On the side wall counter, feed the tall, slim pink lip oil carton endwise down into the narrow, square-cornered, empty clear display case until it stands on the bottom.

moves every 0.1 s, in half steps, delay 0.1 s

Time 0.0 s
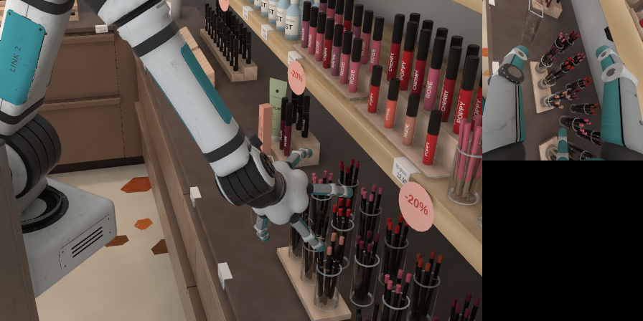C529 R530655484540561569580514442158t500410647i585472647m553573647r447573647l415472647e444537456

hold
R496498510t500504500i496501500m498497500r502497500l504501500
R492496526498500502500t500507500i493502500m496494500r504494500l507502500
R486494546494500504500t500510500i491503500m494492500r506492500l509503500
R482494562492500506500t500510500i490503500m494492500r506492500l510503500
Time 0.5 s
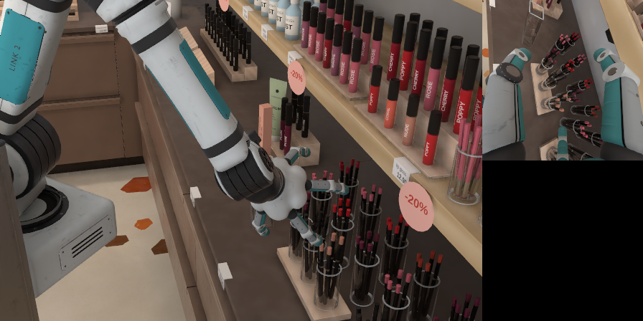C529 R529654488539562568580514442153t500416647i580474647m550568647r450568647l420474647e443536457

R478492578492502506500t500509500i490503500m494491500r506491500l510503500
R477492592492502506500t500506500i490504500m494491500r506491500l510504500
R475492602492500506500t500505500i490504500m494491500r506491500l510504500
R475492606492500504500t500505500i490504500m493491500r507491500l510504500
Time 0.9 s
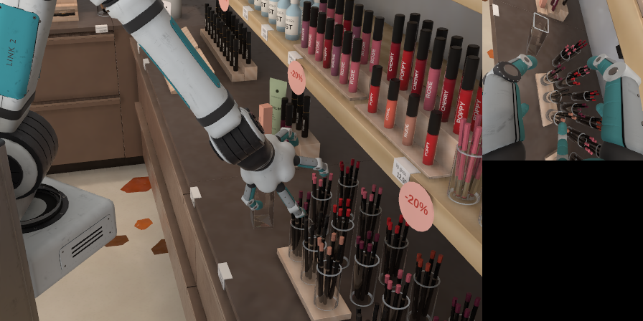C529 R524653506537568564579514440128t500426647i568478647m542558647r458558647l432478647e436534463

R475494606492502504500t500506500i490503500m493491500r507491500l510503500
R477496606494502504500t500507500i489503500m493491500r507491500l511503500
R479498606496502504500t500508500i489503500m493491500r507491500l511503500
R479500608496504504500t500509500i489503500m493491500r507491500l511503500
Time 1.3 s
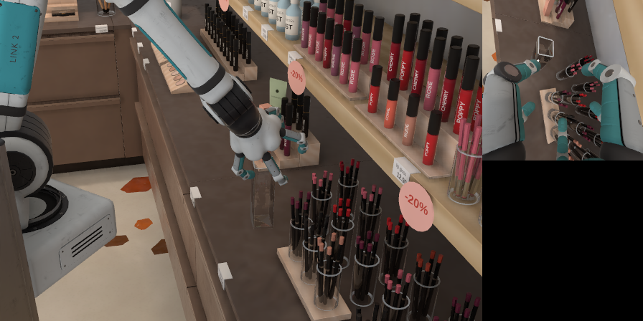C529 R519653529535573559577513438106t500434647i556482647m534547647r466547647l444482647e431533469

R481502608496506502500t500509500i495502500m497496500r503496500l505502500
R483504606496506502500t500509500i495502500m497496500r503496500l505502500
R485504606498508500500t500509500i496502500m498497500r502497500l504502500
R487506606500510500500t500505500
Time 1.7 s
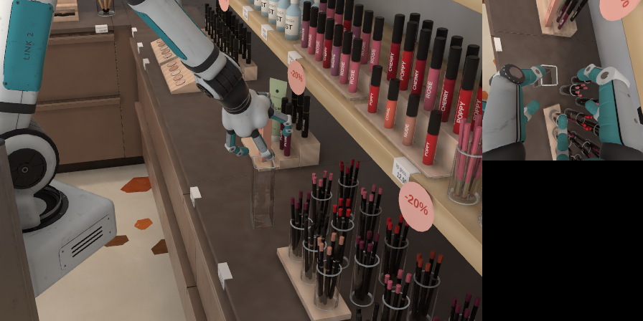C529 R515654553537575555574512434088t500445647i548484647m529541647r471541647l452484647e433534476

R487508606500512500500t500505500
R489510606500514500500t500504499i495501499m497496499r503496499l505501499
R489510606502516500500t500511497i485504496m491487496r509487496l515504496
R491510608504516498500t500502500i500499500m500500499r500500499l500499500
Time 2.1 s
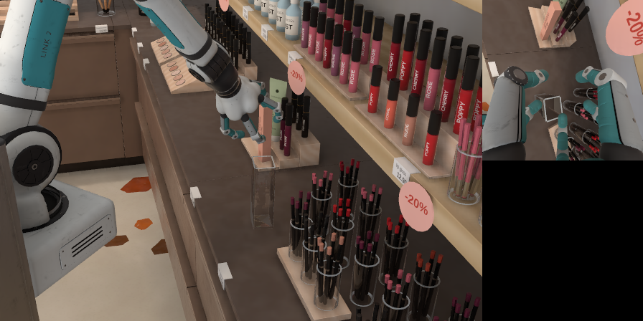C529 R513657576542576550567511427078t500451647i543486647m527537647r473537647l456486647e437538488

R493512608504518498500i504499501m502503501r498503501l496499501
R495514606506520496500
R495516606508522496500
R497516606510524496500m501501500r499501500
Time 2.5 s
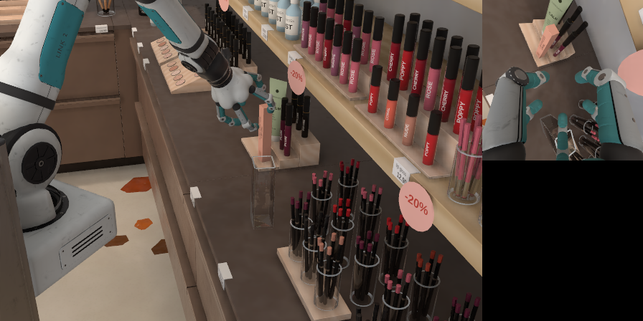C529 R511661600550574545556512418077t500453647i544486647m527537647r473537647l456486647e439546504

R499518602512524496500
R501520596514524494500
R500518584514522494500
R500514570512518496500
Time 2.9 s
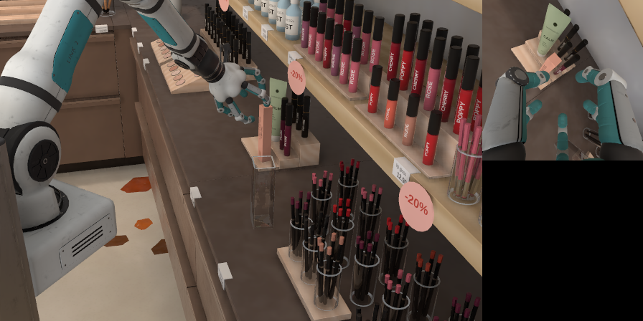C529 R511666622560569541541518410078t500453647i545486647m528538647r472538647l455486647e440558521

R502510552510514496500
R502508534508510496500
R502502518506506498500
hold
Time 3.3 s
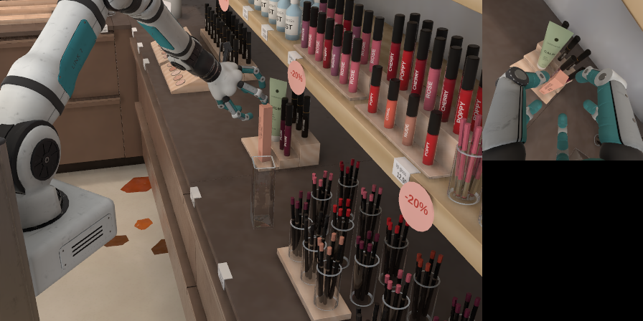C529 R511668632566565539532523408078t500453647i545486647m528538647r472538647l455486647e439567530

R500498498
hold
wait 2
R502498496
R504496494
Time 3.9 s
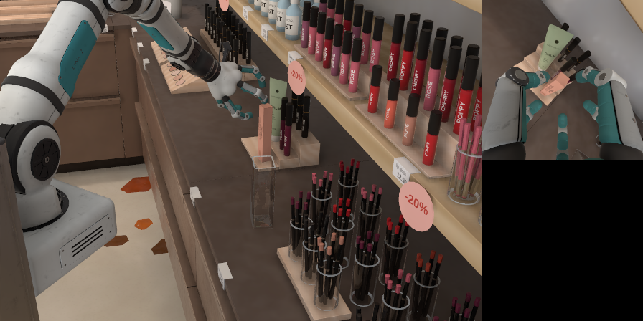C529 R511668633566564539532523408078t500453647i545486647m528538647r472538647l455486647e439568531

hold
hold
hold
R508506502t500501500i498500500m499499500r501499500l502500500
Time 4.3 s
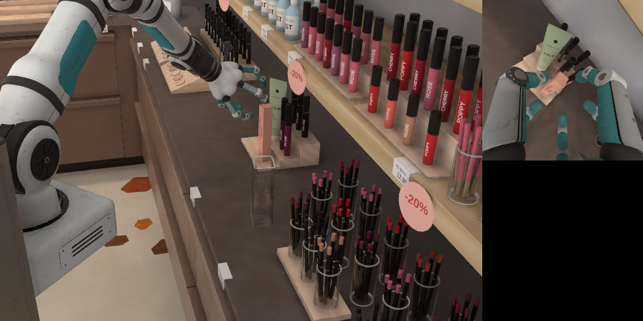C529 R511668632566564539532523408078t500453647i545486647m528538647r472538647l455486647e440568530

R516514508i499500500l501500500
R522524514
R526528518
R528528520
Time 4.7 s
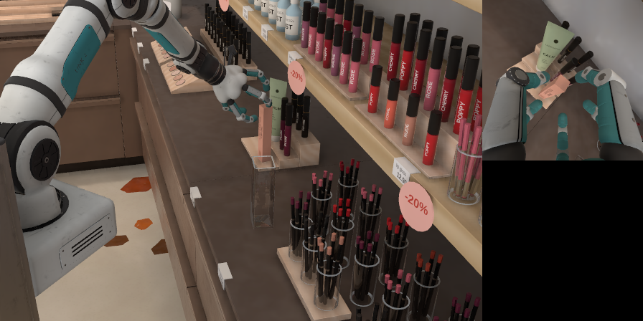C529 R515672635566565539532523408076t500453647i544486647m527537647r473537647l456486647e441572533

R526526516
R520520512
R512512506
R506504502
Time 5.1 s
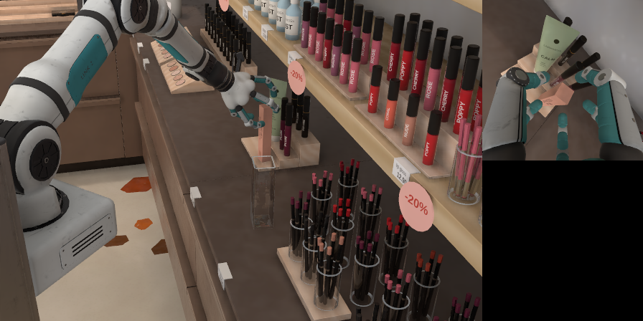C529 R520678639566564539531523408076t500454647i544486647m527537647r473537647l456486647e444580536

hold
hold
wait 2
Rt500510500i503499500m494491500r492511500l487496500
Rt500514502m496494502r489515501l483494501
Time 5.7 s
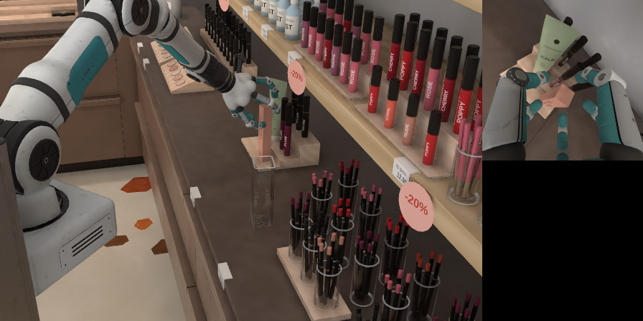C529 R520678639566564539532523408076t500454647i544486647m527537647r473537647l456486647e445581537

Rt500514502m496494502r489515501l483494501
Rt500516500m495494502r490514499l483495499
Rt500514498m494492501r492511499l486496499
Rm494491499r493509499l488496499
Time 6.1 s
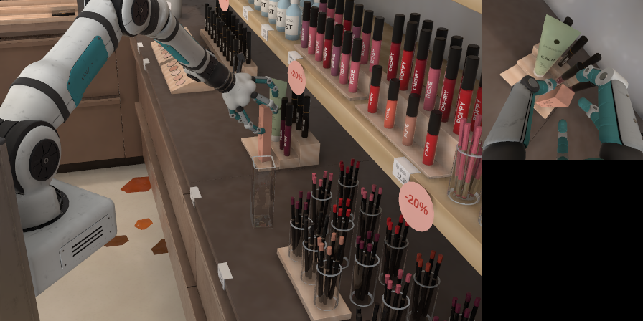C529 R520678639566564539532523408071t500473648i546485647m521529649r460555647l436479648e445581537

Rm493490498r495507500l492497500
Rm494491498r496505500l493498500
Rr496505500l493498500
Rm497496499r496505500
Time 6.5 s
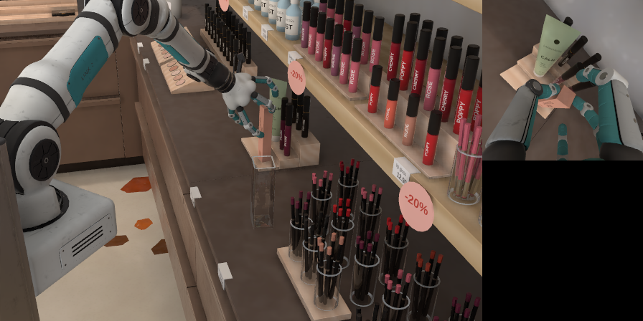C529 R520678639566564539532523408066t500479647i546485647m514519648r454564647l424475647e445581537

Rt500501500m495494497
Rt500502500m494493496
Rt500504499m493492495
Rt500506498m494492494
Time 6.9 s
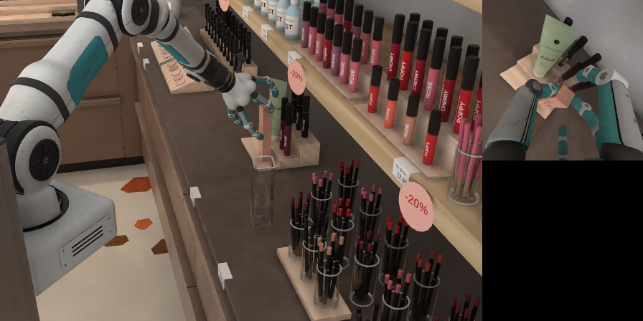C529 R520678639566564539532523408069t500478648i546485647m512517647r450568647l420474647e445581537

Rt500508497
R500492498t500509495m496492495
R500484498
R500472498
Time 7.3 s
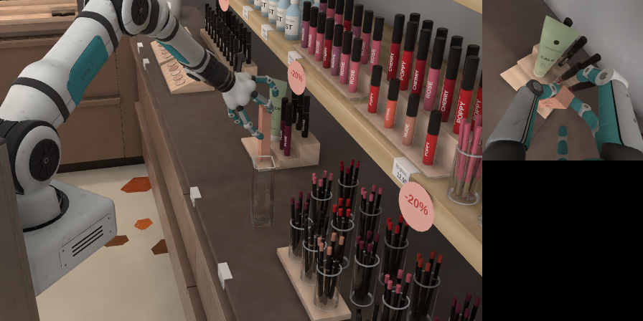C529 R520677640566564539532523408067t500480647i546485647m510518646r450568647l420474647e445581537

R502464496
R500458496500502500500
R500450496500506500500
R500440498500506500500
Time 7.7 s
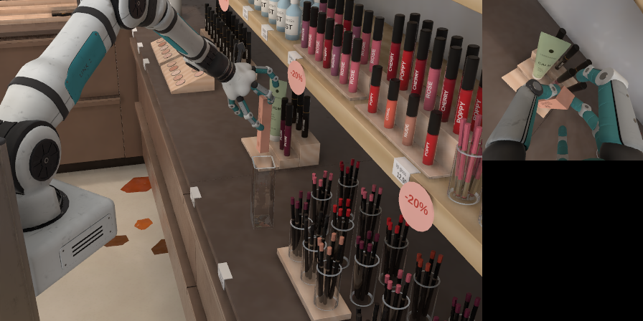C529 R520668639567564538530523407067t500480646i546485647m511518646r450568647l420474647e444576534

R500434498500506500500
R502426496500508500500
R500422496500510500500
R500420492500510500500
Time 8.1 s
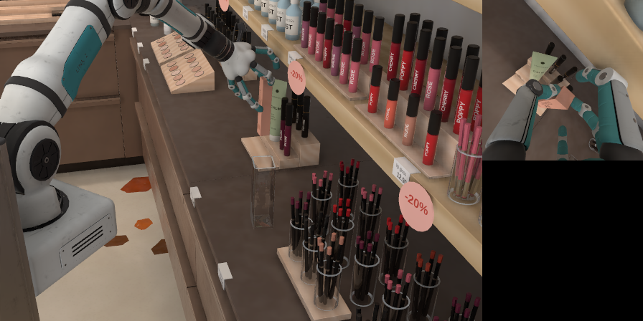C529 R520656639568564535526523406067t500480646i544485647m511518646r450568647l420474647e442572532

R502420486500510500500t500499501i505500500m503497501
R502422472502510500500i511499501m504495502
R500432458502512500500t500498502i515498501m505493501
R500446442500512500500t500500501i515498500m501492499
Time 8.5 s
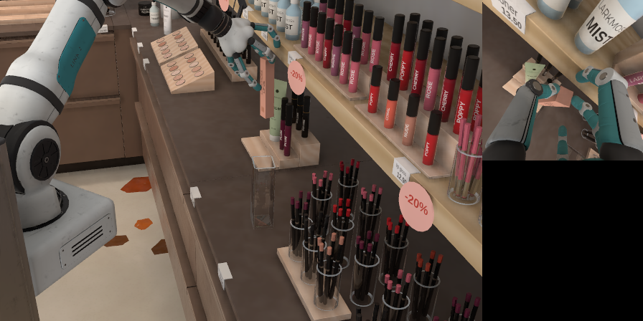C529 R519639635571564530519524405068t500479647i547485647m514516648r450568647l420474647e440565528

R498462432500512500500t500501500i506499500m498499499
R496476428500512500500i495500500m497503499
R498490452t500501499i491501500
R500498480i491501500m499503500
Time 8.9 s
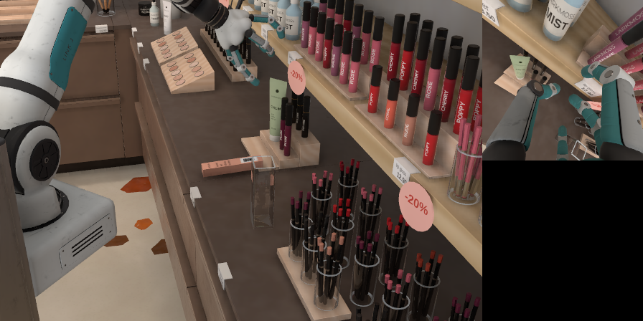C529 R519632622573564524511524404066t500479648i554484647m513514647r450568647l420474647e437555520

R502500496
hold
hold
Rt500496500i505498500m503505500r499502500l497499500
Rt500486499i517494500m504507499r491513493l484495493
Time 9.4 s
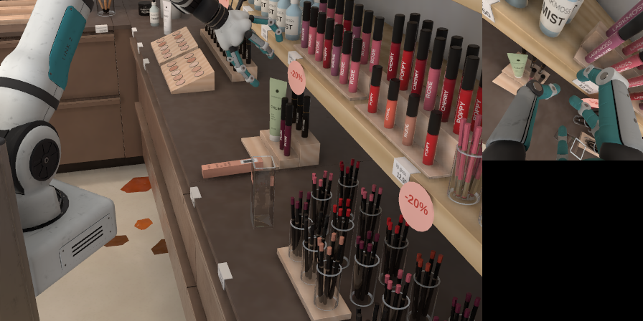C529 R519632621573564524511524403067t500480647i547485647m512516647r450568647l420474647e436554518

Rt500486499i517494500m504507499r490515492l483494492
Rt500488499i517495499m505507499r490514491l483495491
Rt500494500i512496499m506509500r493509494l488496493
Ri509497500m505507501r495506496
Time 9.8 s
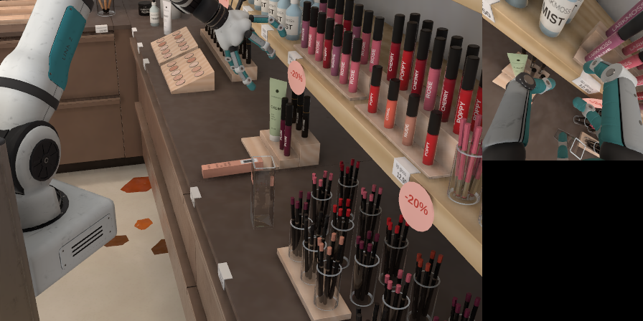C529 R519632621573564524511524403092t500466646i563479647m516523646r441581640l404469640e436554518

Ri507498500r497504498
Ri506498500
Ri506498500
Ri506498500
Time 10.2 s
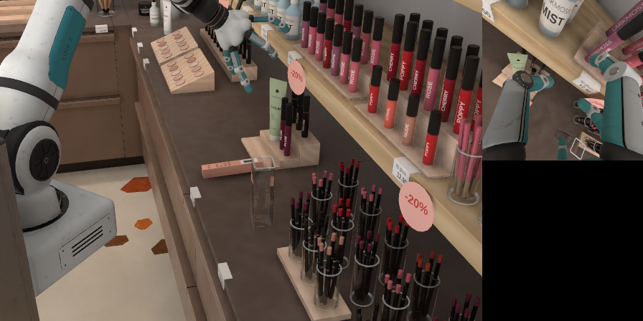C529 R519632621573564524511524403105t500463646i574476647m521529647r436588636l397467636e436554518

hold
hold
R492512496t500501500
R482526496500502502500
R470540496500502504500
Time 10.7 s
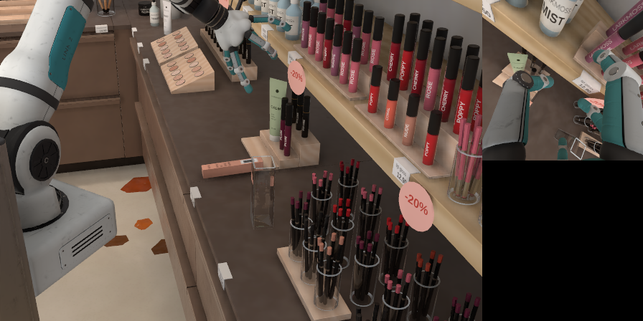C529 R518633621573564524511524403105t500463646i580474647m521529647r436588636l397467636e436554519

R462550494500502504500
R452566494500502504500
R446576494498504506500
R442580492498504506500
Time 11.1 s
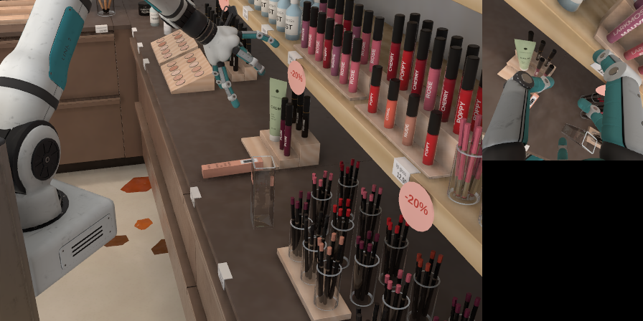C529 R508647621571566522508524403104t500464646i580474647m521529647r436588636l397467636e434557523

R442582492500504506500
R440584492500504506500
R440584492498504508500
R438582494498504508500
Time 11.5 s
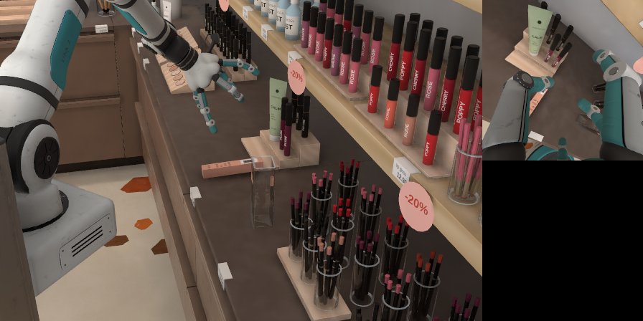C529 R497663620569569520504523403104t500464646i580474647m521529647r436588636l397467636e431561527

R440582494500504506500
R440584492500504506500
R440582492500504506500
R442578492498504506500
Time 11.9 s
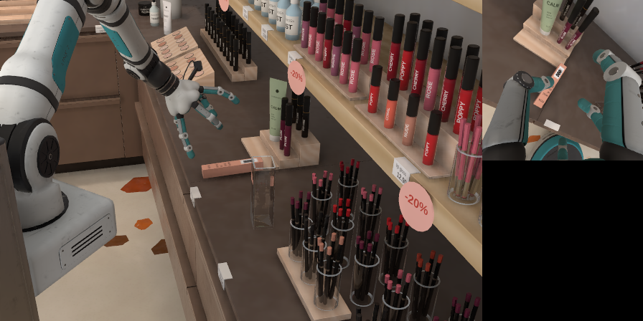C529 R483682619567573517500523403104t500464646i580474647m521529647r436588636l397467636e427568534

R448572494498504506500
R456560494500502506500
R464548494500502506500
R474536494
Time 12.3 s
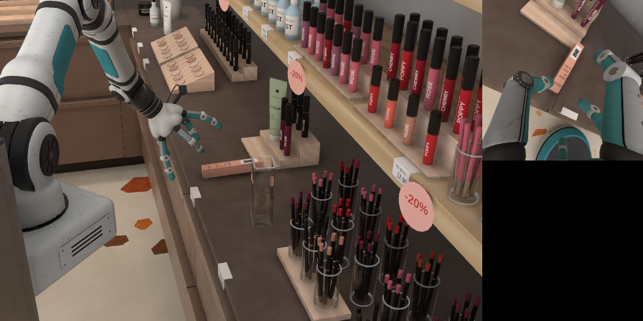C529 R472698618564575514496522402104t500464646i580474647m521529647r436588636l397467636e423576540

R484524496
R492510498
R498500498
hold
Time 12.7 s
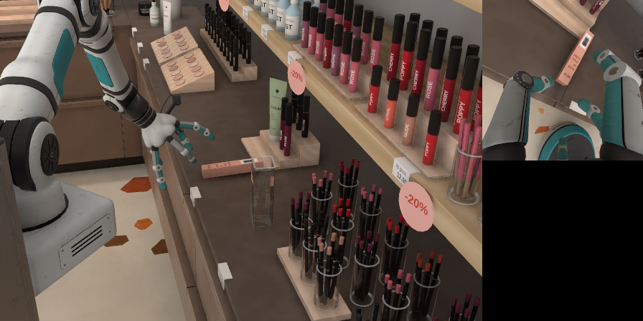C529 R468704618563576514495521402104t500464646i580474647m521529647r436588636l397467636e421579542

hold
R508508500
R518520502
R528532504
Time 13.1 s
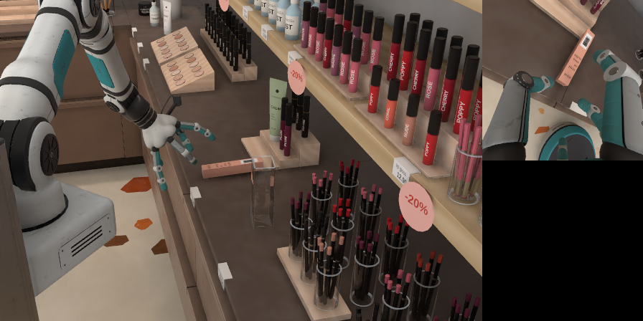C529 R469705618563576514495521402104t500464646i580474647m521529647r436588636l397467636e422580542

R534536506
R532538506502500502500
R528534506
R524526504
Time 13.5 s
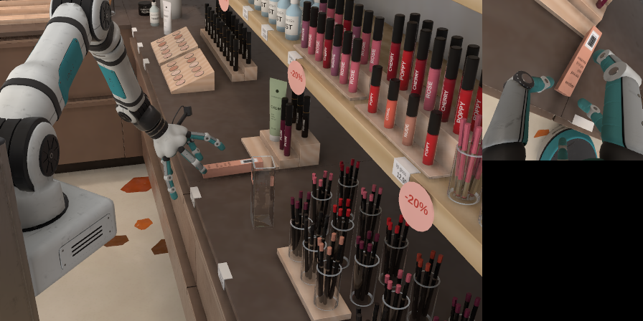C529 R476714620562577514495522402104t500464646i580474647m521529647r436588636l397467636e426589545

R516516502500500500500
R508508498
hold
Rl501500501
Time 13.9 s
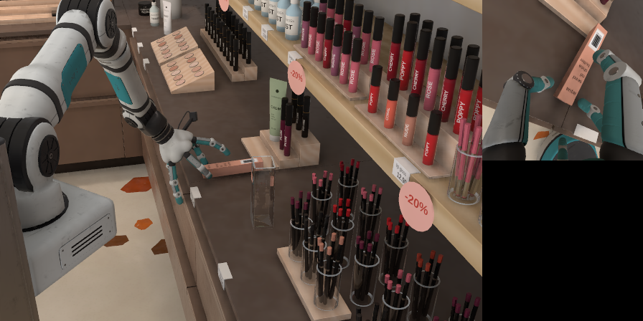C529 R478717620562577514495521402104t500464646i580474647m521529647r436588636l396466635e428591546

Rl502500502
Rt500503502m499498501l501500501
Rl503501503
Rt500503501l503501502
Rt500503501m499498501
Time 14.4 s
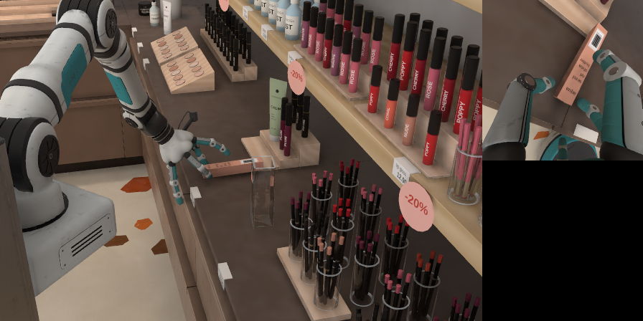C529 R478717620562577514495521402102t500466648i580474647m520528648r436588636l395466636e428591546

Rt500504501m498498501l500499500
Rt500504500l500499499
Rt500506499m498498500l499499499
Rt500507499m498498500l499499498
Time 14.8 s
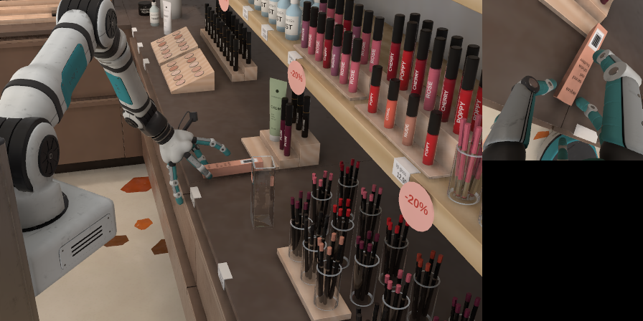C529 R478717620562577514495521402097t500470649i580474647m519526649r436588636l395466635e428591546

Rt500506499m498498500l501499500
Rt500506499m498498500l503500502
Rm498497500l503501502
Rm498497499l503502502
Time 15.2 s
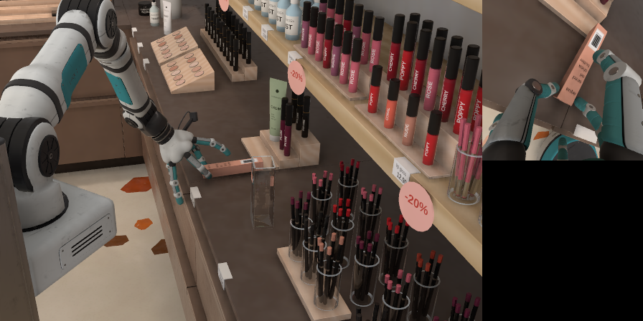C529 R478717620562577514495521402090t500478647i580474647m517524648r436588636l395465634e428591546

Rm498497500l502502503
Rm498496499l501502502
hold
Rm498496499l502501502
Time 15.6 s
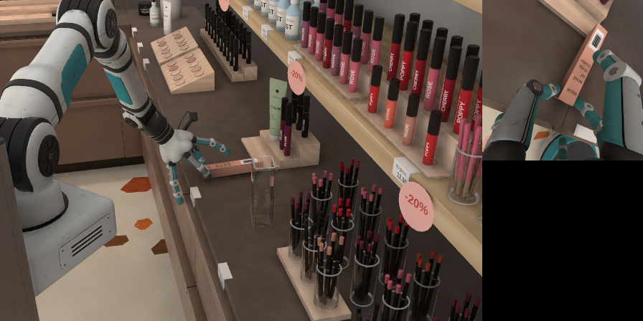C529 R478717620562577514495521402086t500480647i580474647m515520648r436588636l395467635e428591546

Rm497496499l501499500
Rl499497499
Rt500501499m497496498l499496498
Rt500501498m497495498
R502496498t500502498l499499499
R502490498m497495498l501502501
